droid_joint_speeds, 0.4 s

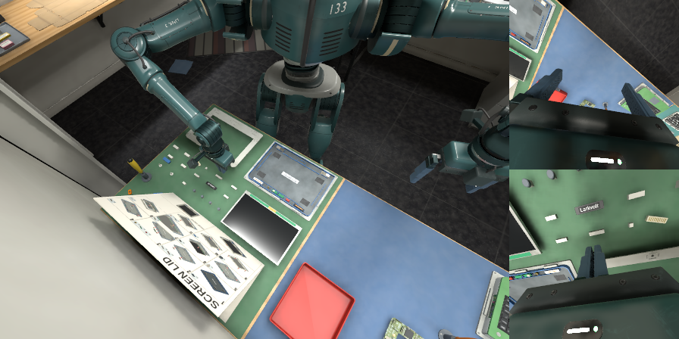R joints 87 50 -120 110 -105 59 89, 391 -221 49, 1 3 -100, -40 -92 -3, 4. L joints 125 66 -122 102 -77 89 -149, 437 368 292, 0 0 -100, 0 100 0, 110. Torso joints 458. Base. Camera 755 20 802, -45 -15 -88, -23 97 -4

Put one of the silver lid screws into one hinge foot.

[-0.14, -0.66, 0.15, 0.05, -0.18, 0.14, 0.77, 0.96, 0.00, 0.00, 0.00, 0.00, 0.00, 0.00, 0.00, 0.00, -0.001, 0.000, 0.000, 0.000]
